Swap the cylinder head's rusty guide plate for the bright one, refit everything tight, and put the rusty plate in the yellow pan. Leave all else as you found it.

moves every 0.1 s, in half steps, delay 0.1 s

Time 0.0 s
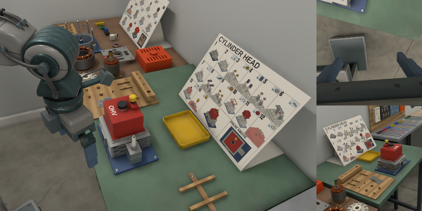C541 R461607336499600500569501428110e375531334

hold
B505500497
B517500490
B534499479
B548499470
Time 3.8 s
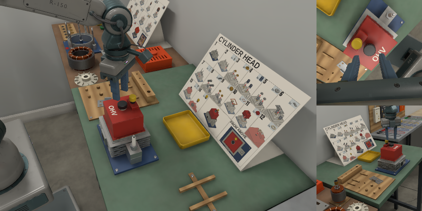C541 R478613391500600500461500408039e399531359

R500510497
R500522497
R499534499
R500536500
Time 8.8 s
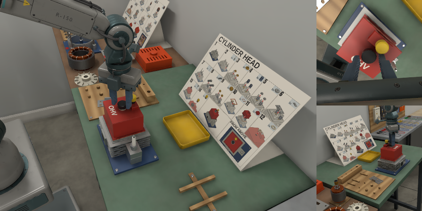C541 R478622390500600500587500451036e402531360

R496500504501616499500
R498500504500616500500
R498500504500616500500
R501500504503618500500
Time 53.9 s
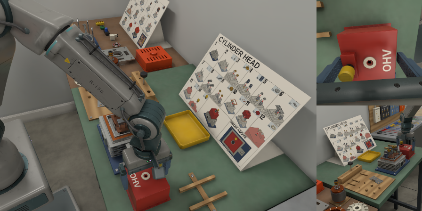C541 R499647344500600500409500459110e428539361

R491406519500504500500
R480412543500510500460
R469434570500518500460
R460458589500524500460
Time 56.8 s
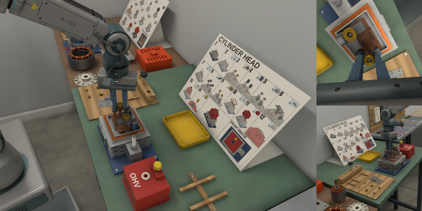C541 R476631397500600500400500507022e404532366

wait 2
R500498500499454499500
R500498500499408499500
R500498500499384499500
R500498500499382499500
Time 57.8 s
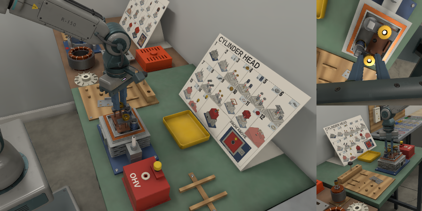C541 R476630397500600500460500408022e404532365

R497498500499382499500
R499498499499382499500
R499498499499382501500
R499498499497382500500
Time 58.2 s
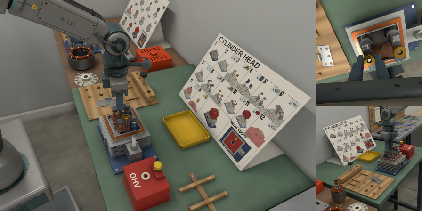C541 R476630398500600501540501408022e404532364

R499498499497382500500
R499498499497382500500
R499498499497382500500
R499498499499384499500
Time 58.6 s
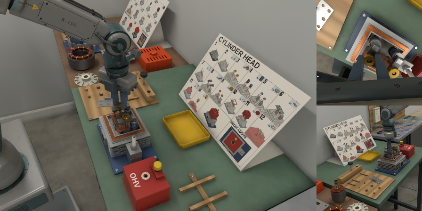C541 R476630398500600501595501467022e404532364

R499498499499384499500
R499498499499382499500
R499498499499382499500
R500498500499390499500
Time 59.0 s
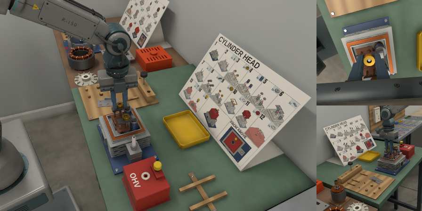C541 R476630398499600500588500547022e405532364

R500498500499428499500
R500500500500478500510
R500500500500540500507
R500500500500588500500
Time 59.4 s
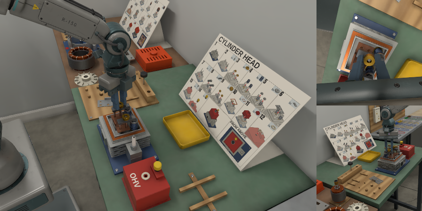C541 R476630398499600500565500576031e405532364

R500498500500614500500
R500500500501618499500
R500500500501618499500
R499500499500618500500
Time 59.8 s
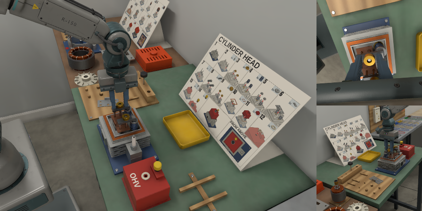C541 R476630397500600500600500510029e404532364

R500500500500618500500
R501500499500618500500
R500500500501618501500
R500500500501620501500
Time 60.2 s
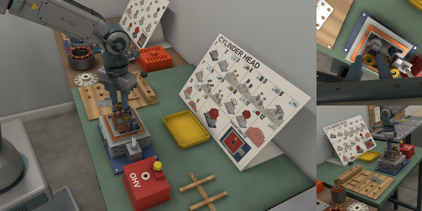C541 R476630397500600500575500433029e404532364

R500500500500620500500
R500500500500618500500
R500500500501618499500
R500500500501618499500
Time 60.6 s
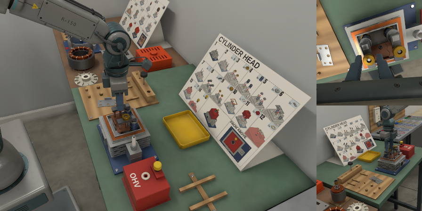C541 R476630398500600500501500400029e404532365

R500500500500618500500
R500500500501618501500
R500500500500618500500
R500498500501610499500
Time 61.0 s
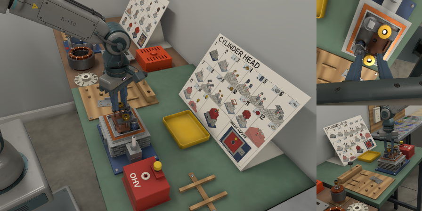C541 R476630397500600500427500432029e404532366

R500498500501572499500
R500500500500524500480
R500500500500460500500
R500500500500412500500
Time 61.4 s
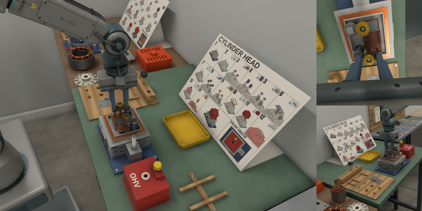C541 R476630397500600500406500465022e404532365

R500500500500386500500
R500500500499380501500
R500500500497380500500
R500500500499382499500
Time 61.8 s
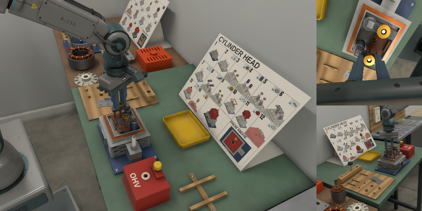C541 R476630397500600500458500409022e404532365

R500500500500382500500
R499500499499382501500
R499500499497382500500
R499500499497382500500
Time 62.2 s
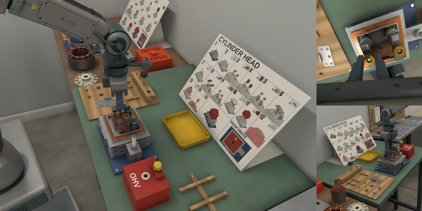C541 R476630398500600500539500408022e404532364

R499500499497380500500
R499500499497380500500
R500500500499382499500
R500500500499382499500
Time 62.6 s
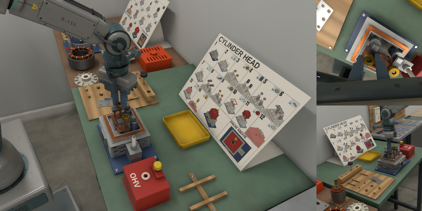C541 R476630398500600500594501466022e404532364

R500500500499382499500
R500500500499382499500
R500500500499382499500
R500500500499388499500
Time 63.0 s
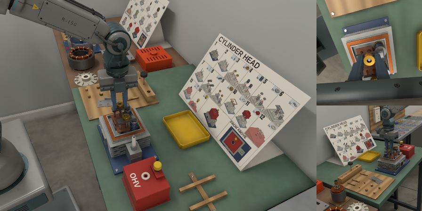C541 R476630398499600500589500546022e405532364

R500500500499426499500
R500500500499478499510
R500500500500542500507
R500500500500588500500
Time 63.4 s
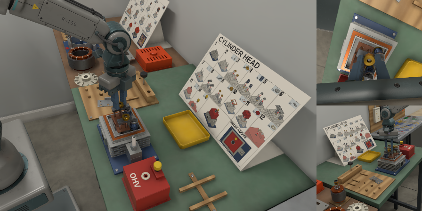C541 R476630398500600500565500576031e405532364

R500500500501612499500
R500500500501618499500
R499500499500620500500
R500500500500620500500
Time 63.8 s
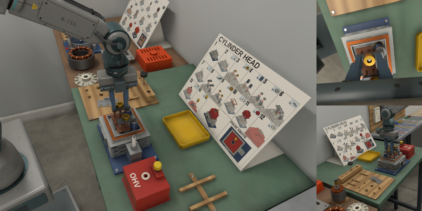C541 R476630397500600500600500510029e404532364

R500500500500618500500
R500500500501618499500
R500500500503618500500
R500500500501618501500
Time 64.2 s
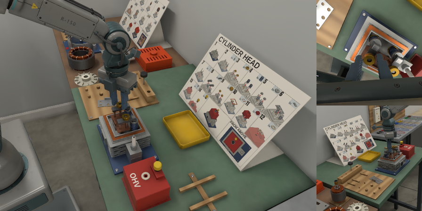C541 R476630398500600500574499433029e404532364

R500500500501618501500
R500500500500618500500
R500500500500618500500
R500500500500618500500
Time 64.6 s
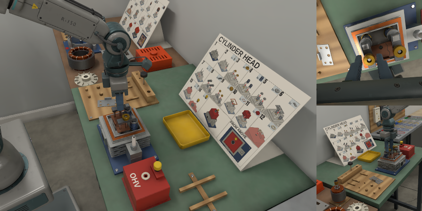C541 R476630398500600500501500400029e404532365

R501500499501618499500
R500500500501618499500
R500498500500620500500
R500500500501612501500
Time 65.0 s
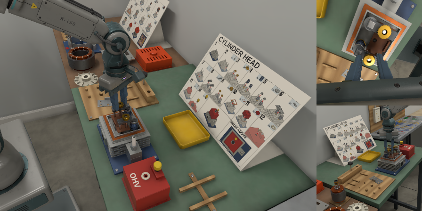C541 R476630397500600500427500432029e404532365

R500500500500572500500
R499500499500530500500
hold
hold
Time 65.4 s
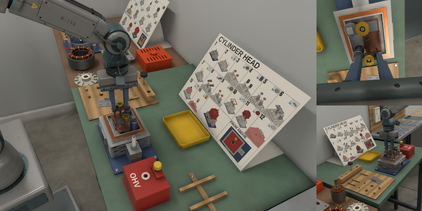C541 R476630397500600500405500469029e404532366

R500500500500452500480
R501500501500406500500
R500500500500382500500
R500500500500382500500
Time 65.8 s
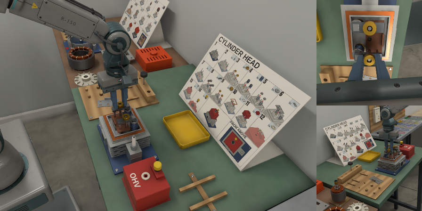C541 R476630397500600500425500433022e404532365

R500500500500382500500
R500500500500382500500
R500500500499382499500
R500500500499382499500
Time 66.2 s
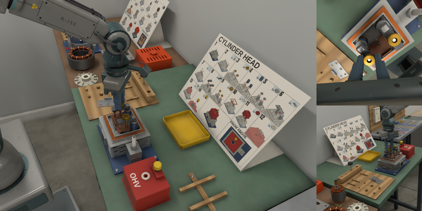C541 R476630398500600500498500400022e404532365

R500500500499382499500
R500500500497382500500
R500500500497380500500
R500500500499380499500
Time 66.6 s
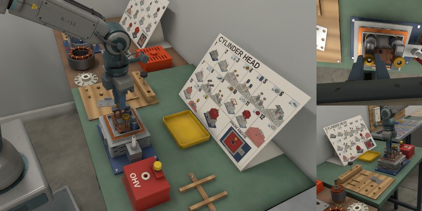C541 R476630398500600500572501431022e404532364

R500500500499382499500
R500500500499382499500
R500500500499382499500
R500500500499382499500
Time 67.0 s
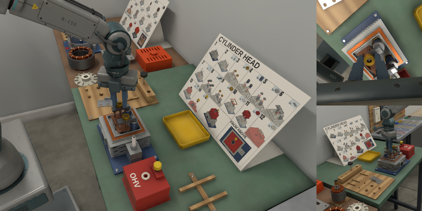C541 R476630398499600500600501507022e405532364

R500500500499382499500
R500500500499388499500
R500500500499426499500
R500500500501478499510
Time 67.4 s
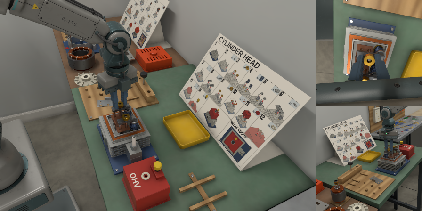C541 R476630398500600500565500576022e405532363

R500500500501540499507
R500500500500588500500
R500500500500614500500
R500500500500620500500
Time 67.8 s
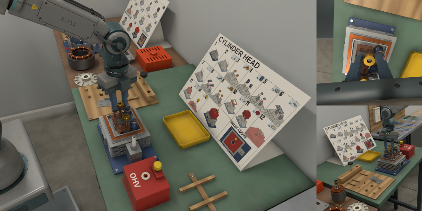C541 R476630398500600500587500549029e404532364

R500500500500618500500
R500500500500618500500
R500500500503618500500
R500500500503618500500
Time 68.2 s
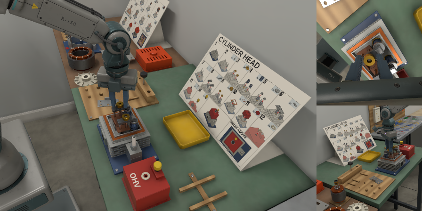C541 R476630398500600500595500469029e404532364

R500500500500618500500
R500500500500618500500
R500500500500618500500
R500498500501618501500
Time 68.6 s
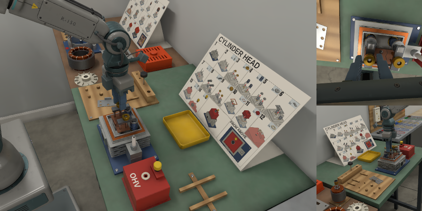C541 R476630398500600500541500409029e404532364

R501500499501620501500
R500500500501620499500
R500500500501618499500
R500500500500618500500
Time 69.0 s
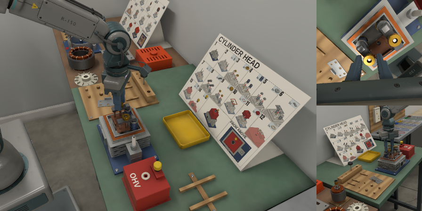C541 R476630398500600500460500408029e404532365

R500500500501618501500
R500500500501610501500
R500500500500572500500
R500500500500522500480
